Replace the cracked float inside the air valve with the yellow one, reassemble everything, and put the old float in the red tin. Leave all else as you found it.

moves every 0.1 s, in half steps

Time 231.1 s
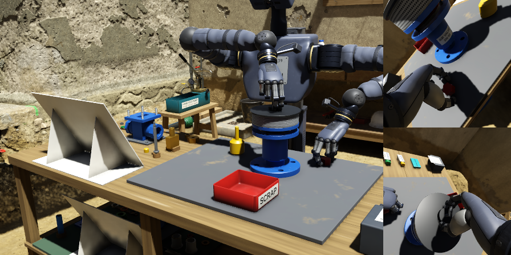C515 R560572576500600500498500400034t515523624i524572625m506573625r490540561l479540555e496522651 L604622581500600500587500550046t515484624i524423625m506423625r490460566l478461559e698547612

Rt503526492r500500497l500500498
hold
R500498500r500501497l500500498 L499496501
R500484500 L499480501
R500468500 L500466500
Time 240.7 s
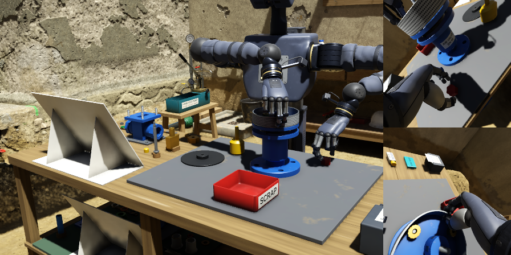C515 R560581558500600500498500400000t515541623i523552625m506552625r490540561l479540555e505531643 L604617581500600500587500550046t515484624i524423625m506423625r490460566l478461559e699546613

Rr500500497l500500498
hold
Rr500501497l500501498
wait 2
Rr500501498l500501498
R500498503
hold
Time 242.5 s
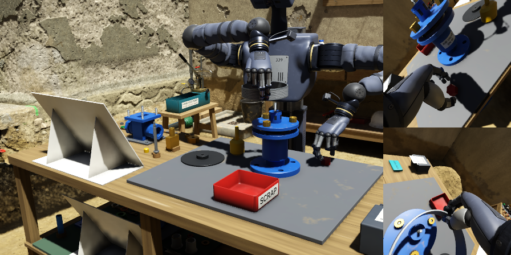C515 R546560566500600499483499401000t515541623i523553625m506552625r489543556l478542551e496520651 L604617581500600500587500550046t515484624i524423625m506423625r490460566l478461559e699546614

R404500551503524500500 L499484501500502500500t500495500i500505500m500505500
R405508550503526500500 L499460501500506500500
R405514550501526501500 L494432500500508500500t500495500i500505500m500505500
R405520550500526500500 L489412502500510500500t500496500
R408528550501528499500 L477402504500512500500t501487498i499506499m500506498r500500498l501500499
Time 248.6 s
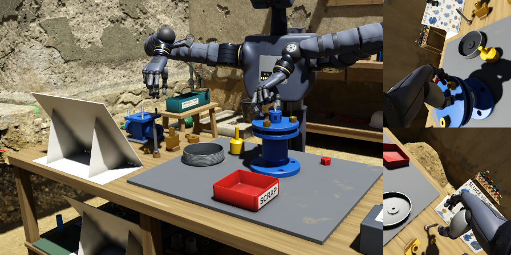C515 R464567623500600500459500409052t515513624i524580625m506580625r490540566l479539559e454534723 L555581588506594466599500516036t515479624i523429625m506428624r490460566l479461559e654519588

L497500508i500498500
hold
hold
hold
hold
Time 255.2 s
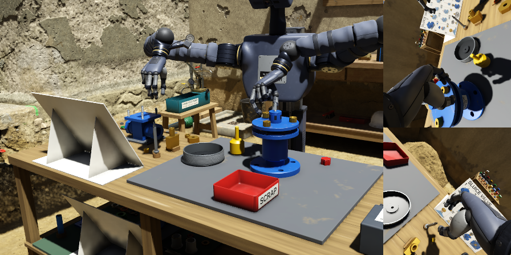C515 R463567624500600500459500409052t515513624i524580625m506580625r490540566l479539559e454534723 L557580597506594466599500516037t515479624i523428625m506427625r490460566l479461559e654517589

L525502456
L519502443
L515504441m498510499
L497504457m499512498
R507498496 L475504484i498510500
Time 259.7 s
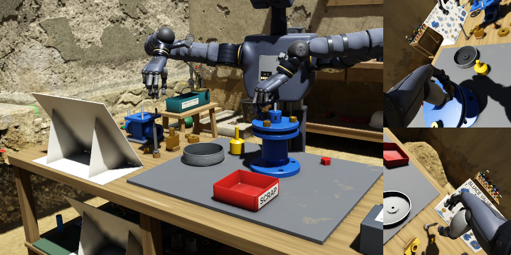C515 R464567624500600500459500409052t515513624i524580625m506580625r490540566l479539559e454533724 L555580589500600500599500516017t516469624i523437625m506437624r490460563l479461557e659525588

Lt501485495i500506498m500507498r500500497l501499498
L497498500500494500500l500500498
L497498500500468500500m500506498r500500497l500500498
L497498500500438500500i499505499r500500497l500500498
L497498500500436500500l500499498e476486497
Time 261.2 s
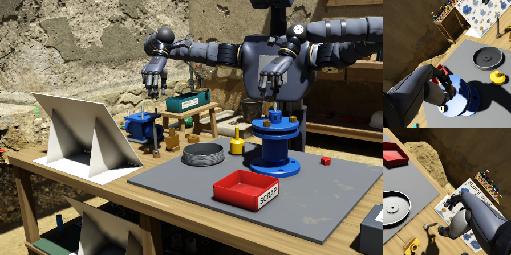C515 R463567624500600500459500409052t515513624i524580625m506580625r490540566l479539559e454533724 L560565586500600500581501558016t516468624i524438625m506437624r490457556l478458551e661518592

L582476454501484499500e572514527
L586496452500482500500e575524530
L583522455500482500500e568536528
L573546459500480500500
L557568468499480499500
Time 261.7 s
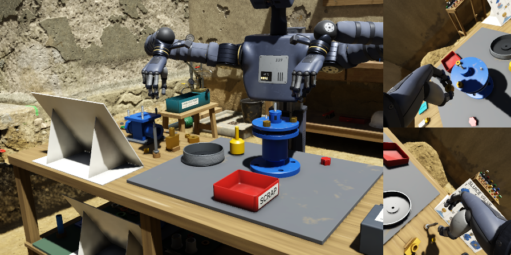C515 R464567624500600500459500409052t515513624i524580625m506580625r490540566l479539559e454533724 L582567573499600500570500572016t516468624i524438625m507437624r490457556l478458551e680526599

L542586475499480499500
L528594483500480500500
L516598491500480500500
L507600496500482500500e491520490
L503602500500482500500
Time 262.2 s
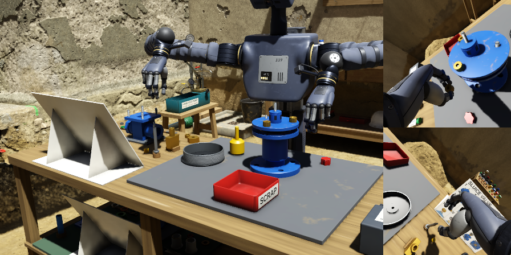C515 R464567624500600500459500409052t515513624i524580625m506580625r490540566l479539559e454533724 L590593569500600500556500583016t516468624i524438625m507437624r490457556l478458551e684535599

L500600500499482499500
L500598500499484499500
L500588500500486500500
L500572500500488500500e480522483
L500550500e484512488
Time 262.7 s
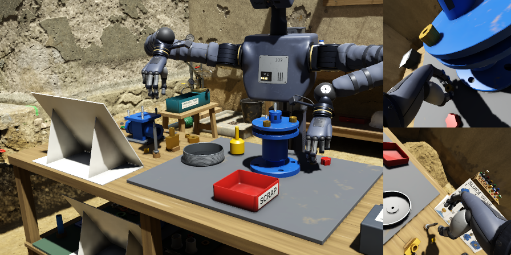C515 R464567624500600500459500409052t515513624i524580625m506580625r490540566l479539559e454533723 L590618569500600500543500590016t516468624i524438625m507437624r490457556l478458551e677543594

L501530501
L501514501
hold
L500500500
hold
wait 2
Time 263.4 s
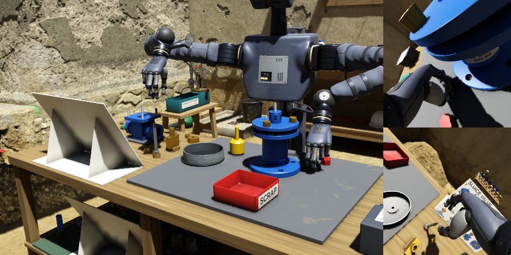C515 R464567624500600500459500409052t515513624i524580625m506580625r490540566l479539559e454533724 L590622569500600500543500590016t516468624i524438625m507437624r490457556l478458551e676544593

Lt501493498i499503499m500504499
Lt500501500i500501500m500501500
Lt500502500i500498500m500498500
Lt500502500i500497500m500497500
Lt500503500i500495500m500496500
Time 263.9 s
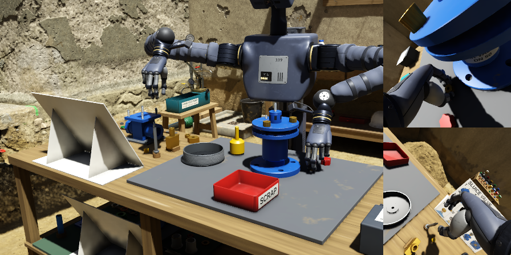C515 R464567624500600500459500409052t515513624i524580625m506580625r490540566l479539559e454533724 L590622569500600500543500590020t516471624i524436625m507435625r490457556l478458551e676544593

Lm500496500
Lt500503500m500498500r500501501l500501501
Lt500503500i500498500m500499500r500501502
L500490500t499504500i500497500m500497500r500502506l501502505
L500470500t499504500i500497500r500501504l501501503
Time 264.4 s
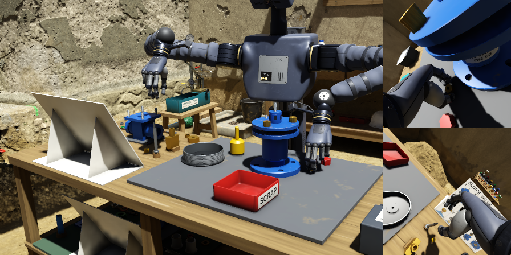C515 R464567624500600500459500409052t515513624i524580625m506580625r490540566l479539559e454533724 L590621569500600500543500590028t516475624i524431625m507431625r490458558l478459552e676544593

L500448500t499505500i500495500m500495500r500502507l501501506
L500428500m500497501r500501505
L500416500l500501504e513468512
L500408500r500500502l500500502e515464514
L499406501500506500500e516468515
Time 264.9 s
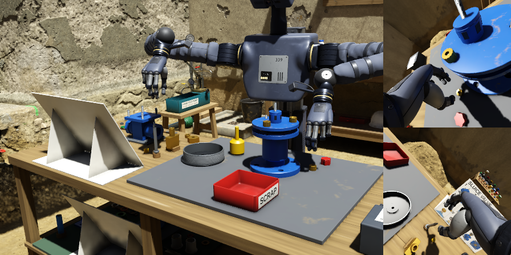C515 R464567624500600500459500409052t515513624i524580625m506580625r490540566l479539559e454533724 L590601569500600500543500591038t515479624i524427625m507427626r490460565l478461559e680537596

L499406501500518500500e520474520
L492406500500536500500
L480408499500556500500
L463418495501570499500
L441432491501580499500
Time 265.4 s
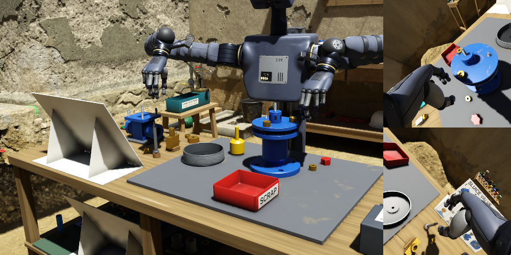C515 R464567624500600500459500409052t515513624i524580625m506580625r490540566l479539559e454533723 L585577569501600500575500567038t515480624i524427625m507427626r490460566l478460559e683531599

L421452490500584500500
L411474491501586501500e423486456
L407490489501584501500e406494452
L407498489499582501500
L415514492499574501500
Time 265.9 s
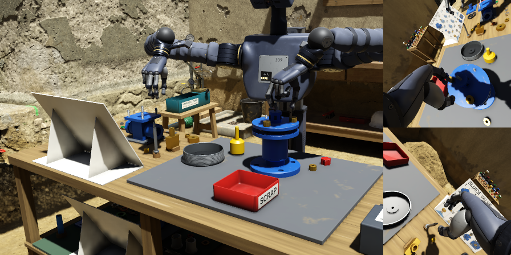C515 R464567624500600500459500409052t515513624i524580625m506580625r490540566l479539559e454533724 L562569566501600500600499494038t515480624i524427625m507427626r490460566l478460559e660528587

L430532493499564501500
L455542495499546501500
L482540498500522500500
L499532499e496510498
L503528500
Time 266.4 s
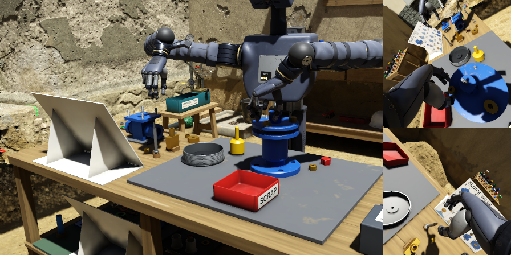C515 R464567624500600500459500409052t515513624i524580625m506580625r490540566l479539559e454533724 L551579565501600500592500461038t515480624i524427625m507427626r490460566l478460559e644535583

L503518500
hold
L500502500
hold
hold
hold
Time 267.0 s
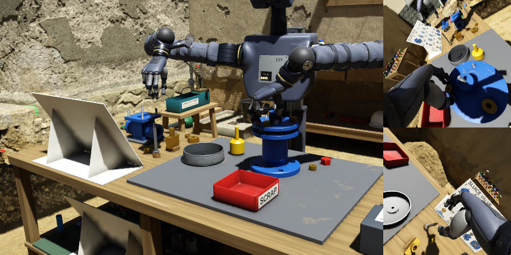C515 R464567624500600500459500409052t515513624i524580625m506580625r490540566l479539559e454533724 L551581565500600500592500461038t515480624i524427625m507427626r490460566l478460559e645536582

hold
L501500499
hold
hold
hold
L512500516
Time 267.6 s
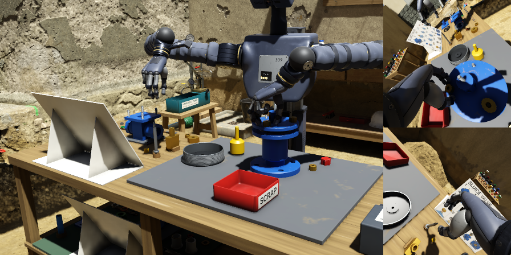C515 R464567624500600500459500409052t515513624i524580625m506580625r490540566l479539559e454533724 L552582565501600500592500461038t515480624i524427625m507427626r490460566l478460559e645536582

L523500528
L532498517
L533498500
L517500477
L497502455e482498498
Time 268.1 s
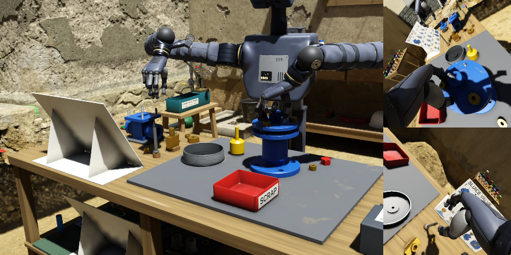C515 R464567624500600500459500409052t515513624i524580625m506580625r490540566l479539559e454533724 L557581566500600500592500460042t515480624i524427625m509420627r490460566l478460559e651537584

L488502438m498506498
L486502437m497511497
L478504463i498507500m498512497
R506500495 L474504504i497512500m500503500
L493500549i499508500m500499501
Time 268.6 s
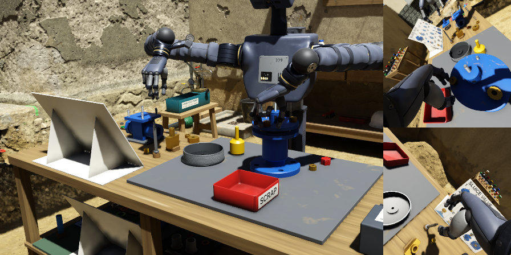C515 R464567623500600500459500409052t515513624i524580625m506580625r490540566l479539559e454533723 L552582560501600501592500461037t514480624i523427625m506429625r490460566l478460559e643537582

L517496573499500501500i500501500e548488508
L534496550
R501498501 L535498509
R500500497 L517502474i500499500
L497502452
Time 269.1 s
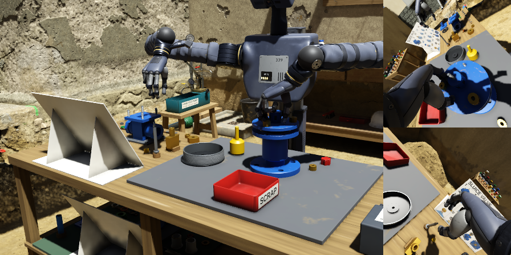C515 R464567624500600500459500409052t515513624i524580625m506580625r490540566l479539559e454533723 L558581567500600500592500460041t515480624i524427625m508420626r490460566l479460559e651536584

L487502437
L484506437m498511498
L478506463m499511497
L474506504i497511499m500503499e476492497
R504498499 L495500548i499508499m500499500e514484504
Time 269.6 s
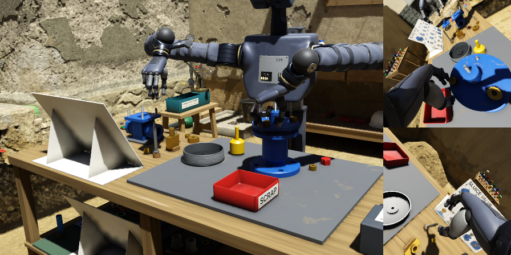C515 R464567623500600500459500409052t515513624i524580625m506580625r490540566l479539559e454533723 L552582560500600500592500461037t515480624i523427625m506429624r490460566l478460559e643537582

R500498506 L517494570i500502500
L533496549i501499500
L535498509
L517502474
L497504452m500501500
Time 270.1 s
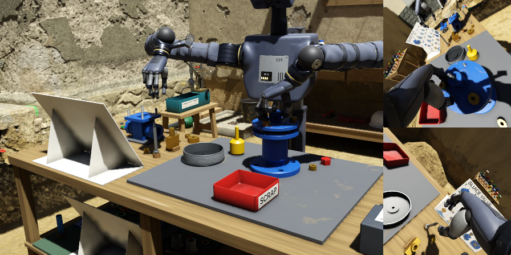C515 R464567624500600500459500409052t515513624i524580625m506580625r490540566l479539559e454533724 L558581567500600500592500460042t515480624i524427625m508420626r490460566l479460559e652536584

L485502438
L485504438m498512499
L478506463i497506500m499511499
L473506503i497512499m500503499e477492499
R504498499 L493500546i498509499m500499500e514486504
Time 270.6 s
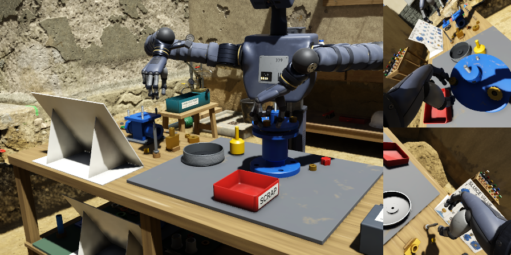C515 R464567623500600500459500409052t515513624i524580625m506580625r490540566l479539559e454533724 L551582560500600500592500461037t514480624i523428625m506429625r490460566l478460559e643537582

L519494572i500501499e548490508
L534496550i500499500e552494510
L535500509m500499500e532500506
L516502473
L497502452
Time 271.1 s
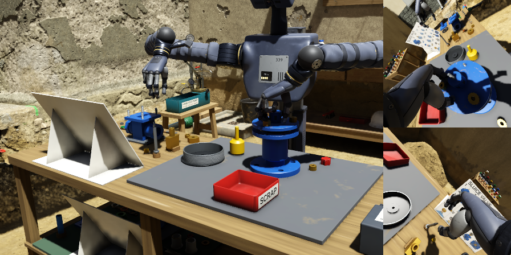C515 R464567624500600500459500409052t515513624i524580625m506580625r490540566l479539559e454533723 L558581566500600500592500460041t515480624i523427625m508420626r490460566l479460559e651535584

L485502438
L484504437m497512498
L479506462m499511498
L474506504i498511499m500503499
L493500549i499508499m500499500e514488504
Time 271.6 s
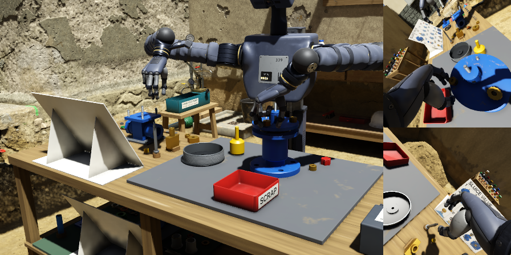C515 R464567623500600500459500409052t515513624i524580625m506580625r490540566l479539559e454533723 L552582560500600501592500461037t514480624i523427625m506429624r490460566l479460559e643537582

L517494570i500501500m500498501
L533496549m500498501
L535500509
L519502473i500499500
L497502452
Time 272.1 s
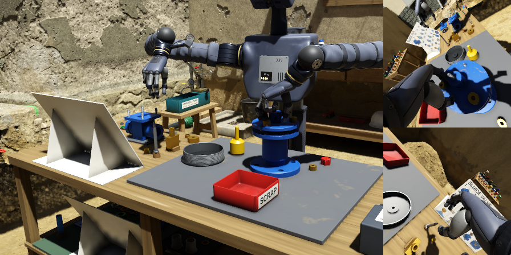C515 R464567624500600500459500409052t515513624i524580625m506580625r490540566l479539559e454533723 L558581566500600500592500460042t515480624i523427625m508419627r490460566l479460559e652536584

L485502438m498505499
L485504438m497512498e462500494
L478504463m499512498e468494497
L473504503i498512499m500503499e476496497
L493500546i499508499m501499500e513496502
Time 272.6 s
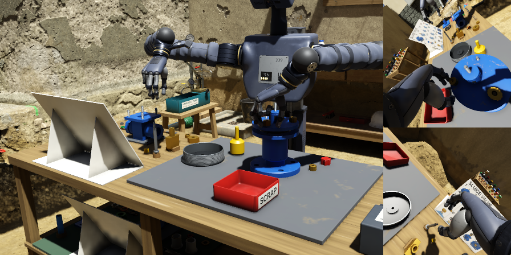C515 R464567623500600500459500409052t515513624i524580625m506580625r490540566l479539559e454533723 L552581560500600501592500461037t514480624i523428625m506429625r490460566l479460559e643536582

L519498572i500501500e548490508
L534498550
L533498510
L517502474i500499500
L497502452
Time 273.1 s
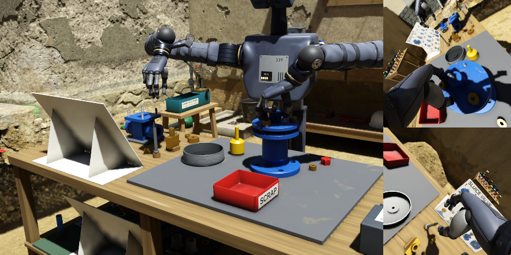C515 R464567624500600500459500409052t515513624i524580625m506580625r490540566l479539559e454533723 L558581567500600500592500460041t515480624i523427625m509421626r490460566l479460559e652535584

L485502438
L484504437m497511498
L478504461i498505500m498512498
L474506501i498511500m499503500e477490499
L495500548i499508499m500499500
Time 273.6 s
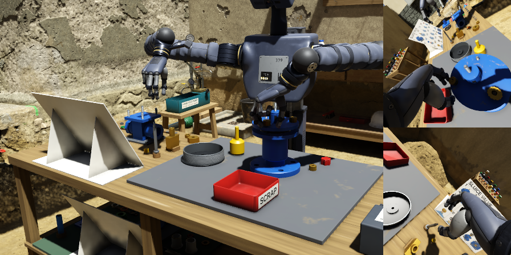C515 R464567623500600500459500409052t515513624i524580625m506580625r490540566l479539559e454533723 L552582560500600500592500461037t514480624i524427626m506429625r490460566l479460559e643536582

R500498506 L519496572i500501500
L533496549m500498500
L532498509
L516502473i500499500
L498502453m500501500
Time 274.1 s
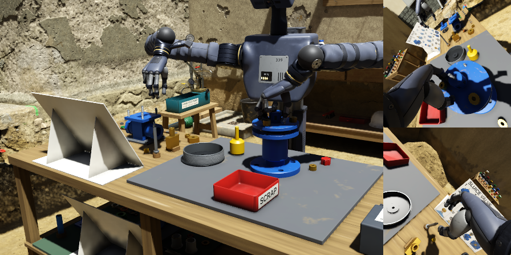C515 R464567624500600500459500409052t515513624i524580625m506580625r490540566l479539559e454533724 L557581566500600500592500460042t515480624i524427625m508419626r490460566l479460559e651536584

L488502438
L485504438m498512498e459496493
L478506463m499512498e463494495
L472506501i497512499m500503499
L483500532i499509499m500499500
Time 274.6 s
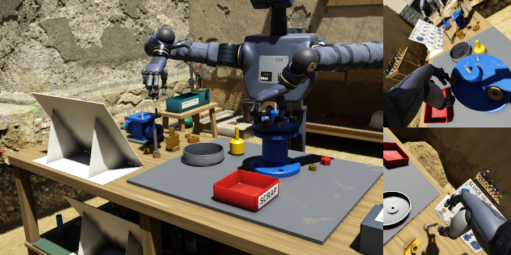C515 R464567623500600500459500409052t515513624i524580625m506580625r490540566l479539559e454533723 L551581560500600500592500461037t515480624i523427625m506429624r490460566l479460559e642536582

L496496544i500502500m500497501
L503498530i501499500
Li501497500
Li500498500
hold
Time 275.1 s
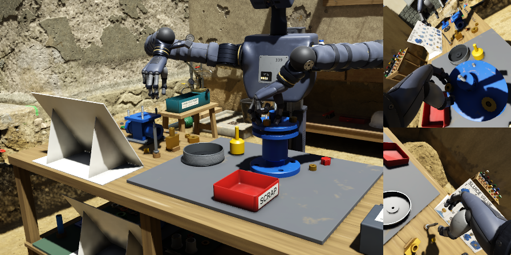C515 R464567623500600500459500409052t515513624i524580625m506580625r490540566l479539559e454533723 L552581564500600500592500461038t515480624i524427625m506427625r490460566l479460559e645536583

L501498504
L510498518
L521498527
L532498517
L533500500e531494507
